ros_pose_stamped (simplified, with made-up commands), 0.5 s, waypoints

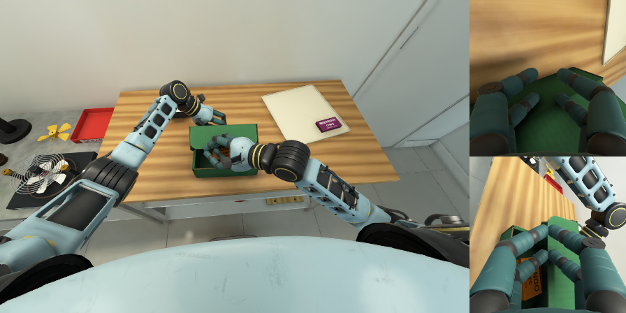R 377 33 207, 47 77 -44, 71 -3 70, 0, tips 18 -5 131, 19 7 131, -19 7 130, -19 -6 130. L 557 11 74, -4 -59 -81, -8 -80 59, 22, tips 19 19 131, 19 -19 131, -19 -19 131, -19 19 131. Base. Head -5 60. Camera 120 -7 617, 49 -4 -87, -9 -100 0
right_pose: {position: {x: 0.3774, y: 0.0327, z: 0.2066}, orientation: {x: -0.486, y: -0.694, z: -0.530, w: 0.035}}
right_gripper: {position: 0.0000}
right_thumb: {thumb_x: 0.0184, thumb_y: -0.0054, thumb_z: 0.1310}
right_index: {index_x: 0.0186, index_y: 0.0074, index_z: 0.1309}
right_middle: {middle_x: -0.0186, middle_y: 0.0073, middle_z: 0.1302}
right_ring: {ring_x: -0.0186, ring_y: -0.0065, ring_z: 0.1300}
left_pose: {position: {x: 0.5569, y: 0.0113, z: 0.0737}, orientation: {x: 0.950, y: -0.042, z: -0.005, w: 0.310}}
left_gripper: {position: 0.0219}
left_thumb: {thumb_x: 0.0186, thumb_y: 0.0187, thumb_z: 0.1309}
left_index: {index_x: 0.0186, index_y: -0.0194, index_z: 0.1314}
left_middle: {middle_x: -0.0186, middle_y: -0.0192, middle_z: 0.1313}
left_ring: {ring_x: -0.0186, ring_y: 0.0190, ring_z: 0.1314}
base: {forward: 0.0000, left: 0.0000, turn_left: 0.000}
head: {pan: -0.091, tilt: 1.053}

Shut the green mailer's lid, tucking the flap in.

right_pose: {position: {x: 0.3822, y: 0.0329, z: 0.2630}, orientation: {x: -0.587, y: -0.667, z: -0.420, w: 0.184}}
right_gripper: {position: 0.0216}
right_thumb: {thumb_x: 0.0184, thumb_y: -0.0245, thumb_z: 0.1319}
right_index: {index_x: 0.0186, index_y: 0.0246, index_z: 0.1315}
right_middle: {middle_x: -0.0186, middle_y: 0.0231, middle_z: 0.1312}
right_ring: {ring_x: -0.0186, ring_y: -0.0235, ring_z: 0.1310}
left_pose: {position: {x: 0.5567, y: 0.0113, z: 0.0736}, orientation: {x: 0.950, y: -0.042, z: -0.005, w: 0.310}}
left_gripper: {position: 0.0221}
left_thumb: {thumb_x: 0.0186, thumb_y: 0.0182, thumb_z: 0.1310}
left_index: {index_x: 0.0186, index_y: -0.0195, index_z: 0.1315}
left_middle: {middle_x: -0.0186, middle_y: -0.0191, middle_z: 0.1313}
left_ring: {ring_x: -0.0186, ring_y: 0.0191, ring_z: 0.1304}
base: {forward: 0.0001, left: -0.0001, turn_left: 0.000}
